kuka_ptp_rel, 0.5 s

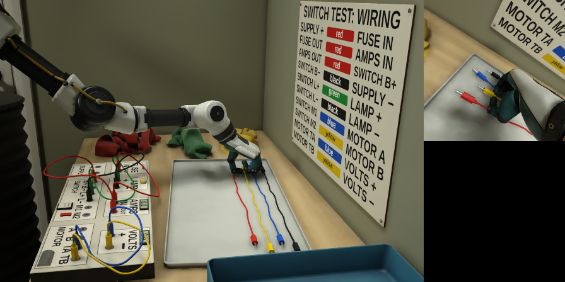R joints 29 37 50 14 -50 39, 506 -631 1, 7 5 -100, 61 -79 0, 2, tips 18 34 107, 18 57 108, 6 44 75, -10 40 66, -21 39 60. Torso joints 348. Base. Camera -543 -1234 503, 78 54 -31, 57 -82 0

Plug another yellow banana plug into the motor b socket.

PTP_REL {A1 -0.14, A2 0.08, A3 0.23, A4 0.08, A5 -0.11, A6 0.05}
GRIP(0.5)
SET_thumb({thumb_x 1.0, thumb_y 3.8, thumb_z -2.9})
SET_index({index_x 1.1, index_y -4.3, index_z -2.4})
SET_middle({middle_x 0.1, middle_y -0.2, middle_z -2.6})
SET_ring({ring_x 0.1, ring_y 0.2, ring_z -3.4})
SET_little({little_x -0.3, little_y 0.1, little_z -3.1})
